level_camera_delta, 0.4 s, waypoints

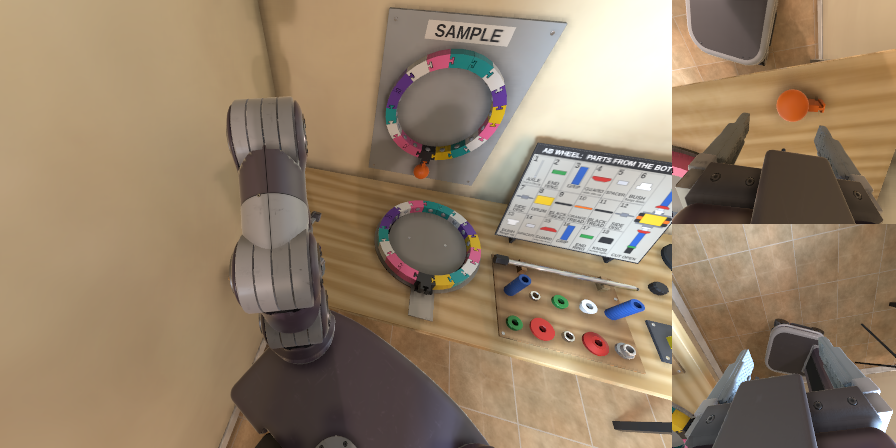R 458 660 -122, 0 100 0, -25 0 -97, 94. L -88 689 352, 1 100 1, -82 0 57, 94. Base. Head 40 54. Camera 1496, 0 81 59, 100 0 0

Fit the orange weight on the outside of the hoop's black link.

R500500500500500500500 L471501501499486501501 B500500500 E499500
